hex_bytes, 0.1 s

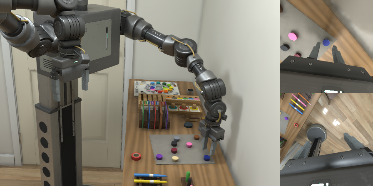R -199 427 990, 0 100 0, -59 0 -81, 110. L 338 776 1236, 0 100 0, 50 0 -87, 40. Base. Camera 833, 2 39 92, 100 -5 0

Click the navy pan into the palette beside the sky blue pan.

8008008008008008000007FF7FE805800800800A2B800800800
